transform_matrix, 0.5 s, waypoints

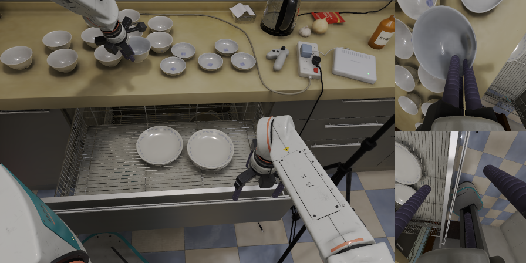R 549 -268 318, 0 0 -100, 26 -97 0, 116. L 651 362 378, 37 10 -92, -22 -96 -19, 11. Camera 171 -338 1022, 48 36 -80, 65 -76 4
right matrix: 0.966 0.257 0.001 0.549 0.257 -0.966 -0.001 -0.268 0.001 0.001 -1.000 0.318; gripper: 0.116
left matrix: 0.902 -0.221 0.371 0.651 -0.276 -0.956 0.102 0.362 0.332 -0.194 -0.923 0.378; gripper: 0.011

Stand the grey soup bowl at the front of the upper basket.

right matrix: 0.966 0.257 0.001 0.550 0.257 -0.966 -0.001 -0.268 0.001 0.001 -1.000 0.318
left matrix: 0.717 -0.577 0.391 0.547 -0.608 -0.792 -0.053 0.212 0.340 -0.200 -0.919 0.363; gripper: 0.000
